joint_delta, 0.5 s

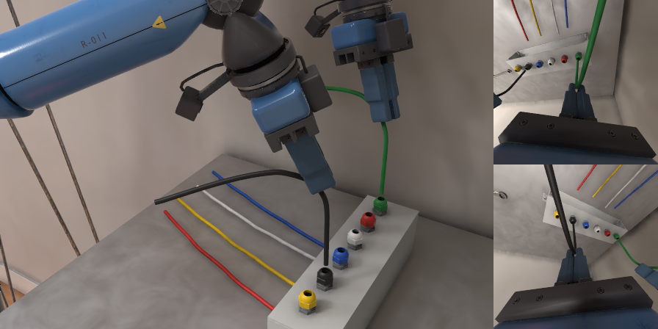R joints -20 6 105 0 -85 0, 534 -47 235, 41 15 -90, -34 94 0, 5. L joints -2 14 95 14 -90 -35, 587 146 234, 31 -26 -91, 64 77 0, 5. Torso joints 845. Base. Camera 615 -565 549, -26 83 -50, 95 30 0

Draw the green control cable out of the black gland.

R500495482500522500495 L502498480501521493495 B500500500
